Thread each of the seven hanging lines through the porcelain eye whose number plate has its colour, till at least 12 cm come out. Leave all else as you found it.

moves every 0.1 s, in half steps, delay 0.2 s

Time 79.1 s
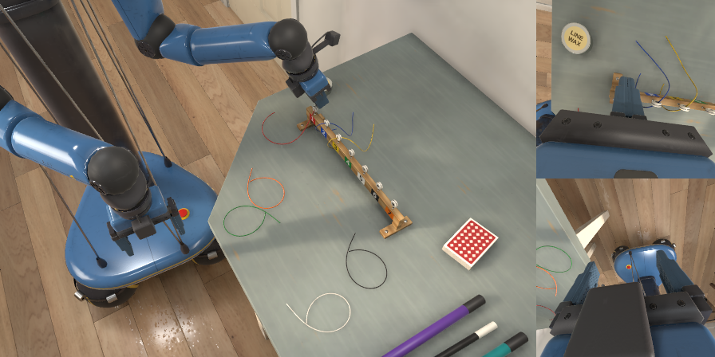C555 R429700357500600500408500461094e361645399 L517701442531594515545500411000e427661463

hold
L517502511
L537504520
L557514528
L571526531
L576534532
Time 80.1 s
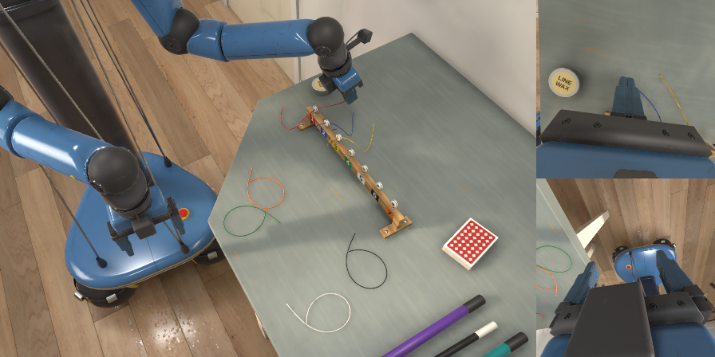C555 R429700357500600500408500461094e361645399 L538709451530594516545500411000e442658462

L524514513
L514504508
L508498504
hold
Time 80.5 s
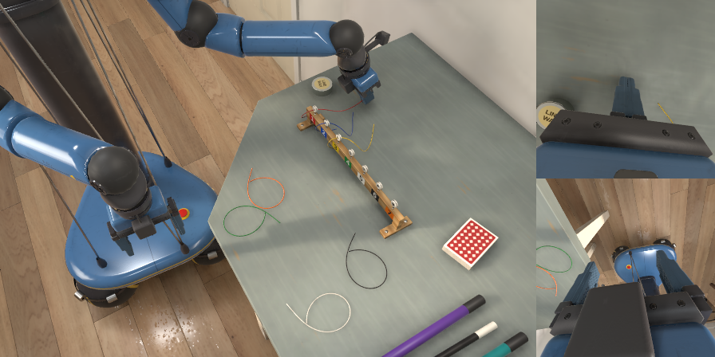C555 R429700357500600500408500461094e361645399 L547715456530594515545500411003e451654462

L500498500
hold
hold
hold
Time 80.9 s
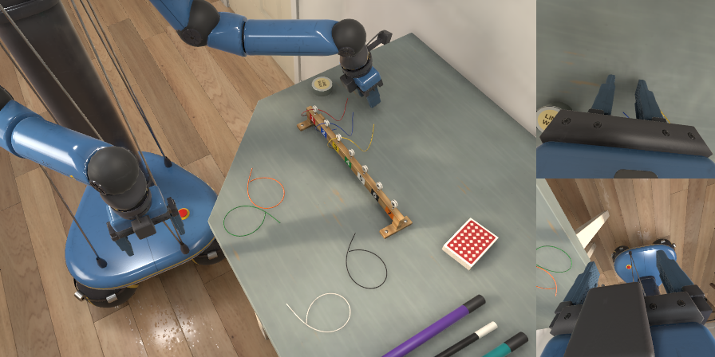C555 R429700357500600500408500461094e361645399 L548715456531594515545500411034e452654462

hold
L497474491500498500479
L493448475498494501500
L488432445492486503500
L482430417489480506500
L478434399489474506500
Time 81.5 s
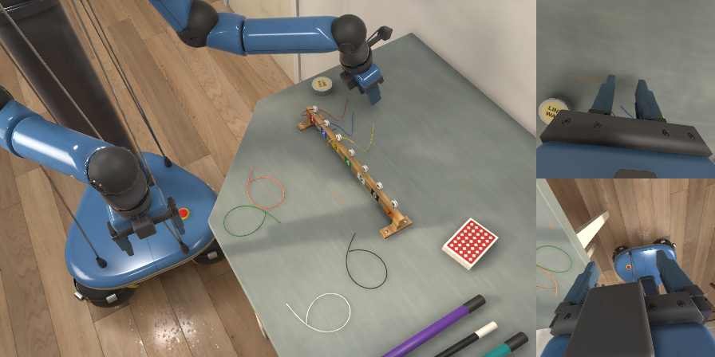C555 R429700357500600500408500461094e361645399 L548709454530594515547499412029e451654461

L475444392488472507500
L474450388488472507500
L474454388488472507500
L473460386488472507500
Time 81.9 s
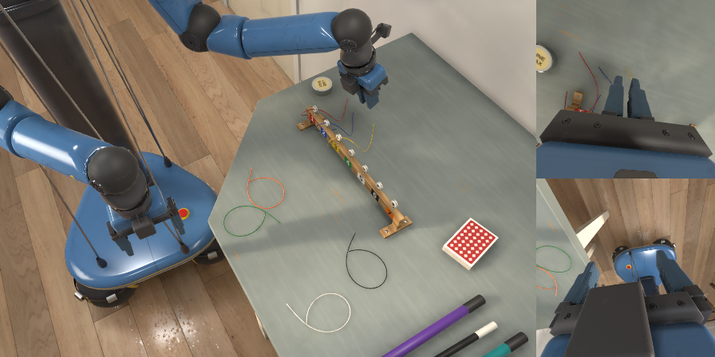C555 R429700357500600500408500461094e361645399 L543695433524596512563494422013e455651454

L472462384488472509500
L472464384490472508500
L474468384490470508500
L473472382490470508500
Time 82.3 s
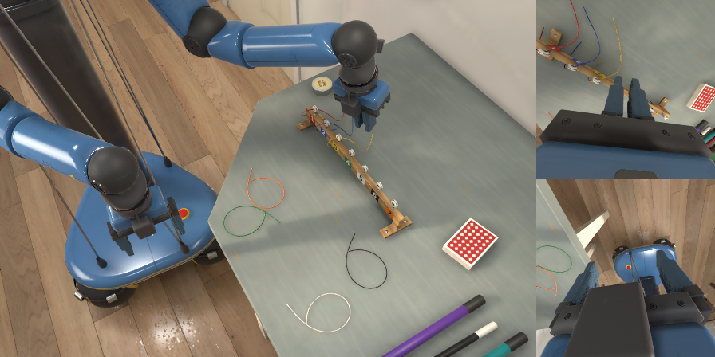C555 R429700357500600500408500461094e361645399 L536686408517598508578492438013e459646442

L472472384490472508500
L471474383491472510500
L472478384491472510500
L474484390491472510500
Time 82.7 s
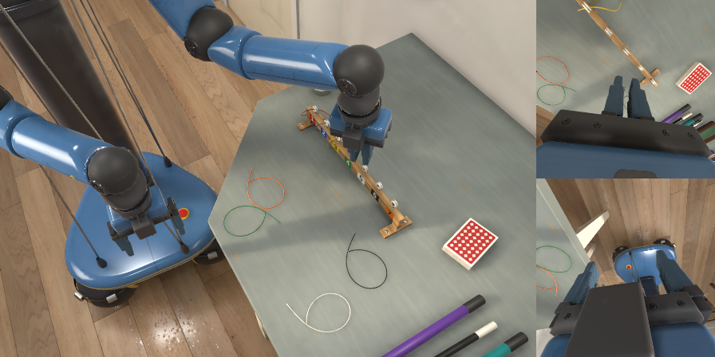C555 R429700357500600500408500461094e361645399 L530679382510599504590493458013e463636429

L477492404493472509500
L484500433494478507500
L491506463495486504500
L497506486
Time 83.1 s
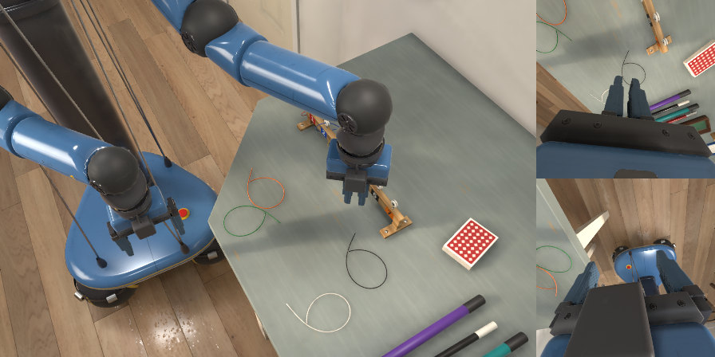C555 R429700357500600500408500461094e361645399 L524676358502600501598499479013e467621414

L501500497
hold
hold
hold
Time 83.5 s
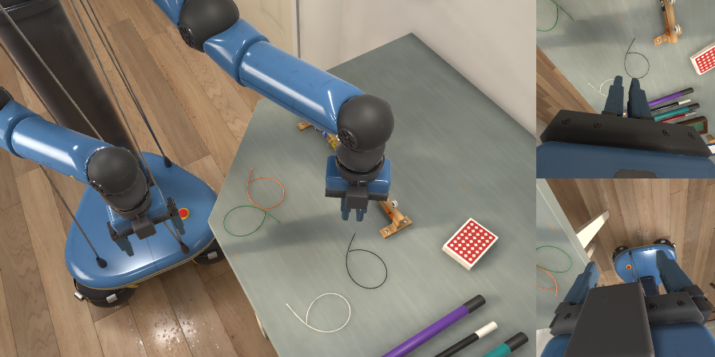C555 R429700357500600500408500461094e361645399 L523677353500600499599500485013e468617412

R500506500e500508500 L500508500e500506500
R500518500e500520500 L500520500e500518500
R500532500e500534500 L500532500e500532500
R500544500e500540500 L500542500e500540500
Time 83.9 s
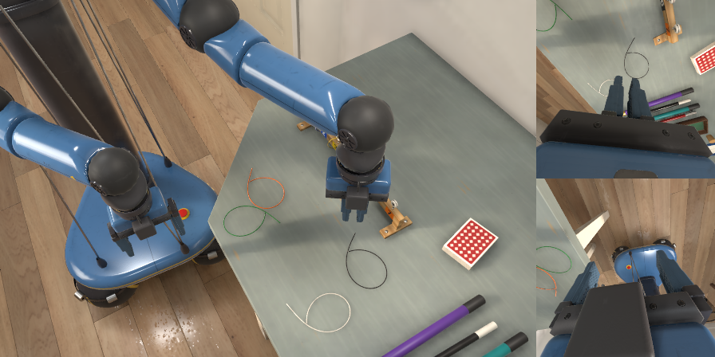C555 R429701357500600500408500461094e361645399 L523678353500600498599500485013e468617412

R500552500e500542500 L500552500e500540500
R500548500e500540500 L500548500e500540500
R498540501e500540500 L498538501e500540500
R498536501e500540500 L498536501e500540500
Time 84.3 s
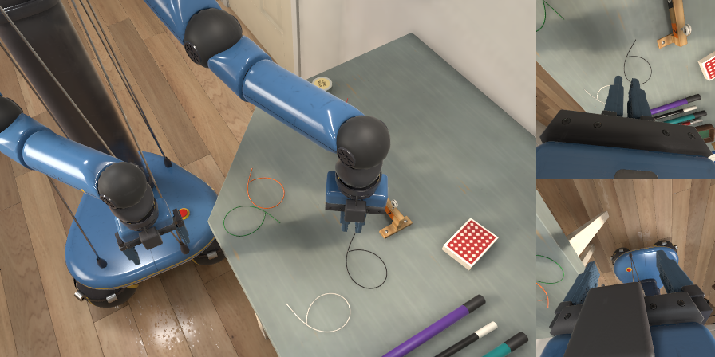C555 R429710357500600500408500461094e361653399 L523687353500600498599500485013e468625412

R500536500e500540500 L500538500e500538500
R500538500e500540500 L500538500e500540500
R500540500e500540500 L500538500e500540500
R500540500e500540500 L500540500e500540500
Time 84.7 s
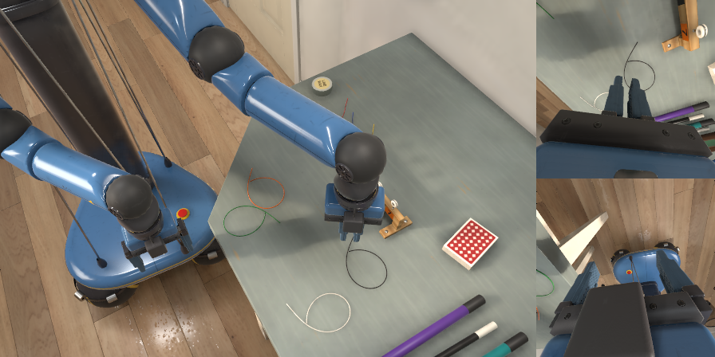C555 R429720357500600500408500461094e361662399 L523697353500600498599500485013e468634412

R501540502e500540500 L501540502e500540500
R501538502e500540500 L501538502e500540500
R498534501e500540500 L498534501e500540500
R498524501e500540500 L498524501e500540500
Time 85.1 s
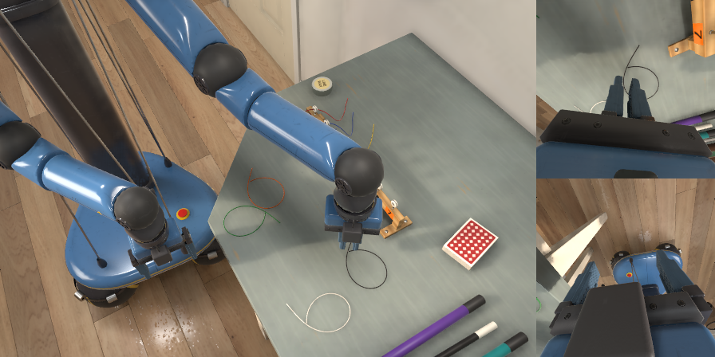C555 R429728357500600500408500461094e361671399 L523705353500600498599500485013e468643412

R500510500e500524500 L500510500e500522500
R500502500
hold
hold
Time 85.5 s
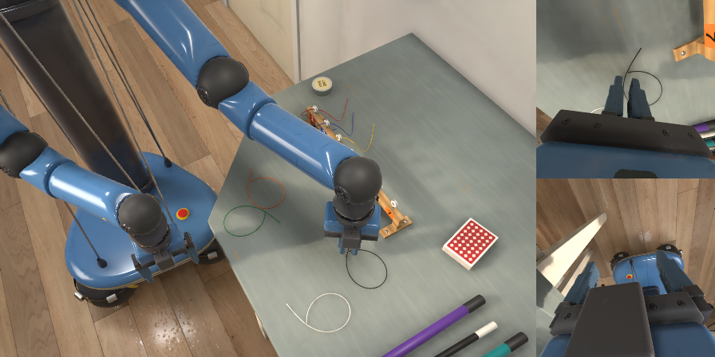C555 R429733357500600500408500461094e361679399 L523711353500600498599500485013e468651412

hold
L498514494
L498528488500498500500
L498532488
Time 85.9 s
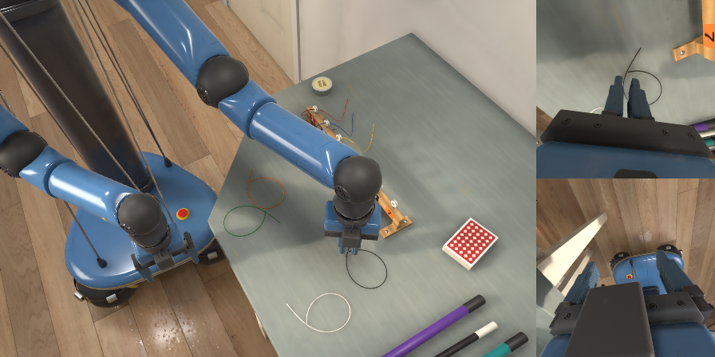C555 R429734357500600500408500461094e361678399 L523711353500600498599500485013e468651412

L498528488500498500500
L497522492
L499512498
hold
